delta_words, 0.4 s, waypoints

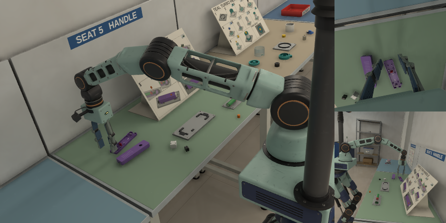R -341 739 1046, 0 100 -1, -83 1 55, 56. Base. Camera 785, -7 51 86, 99 14 0

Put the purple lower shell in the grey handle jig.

R right 30 up 11 away 31 ccw 2 B500500500
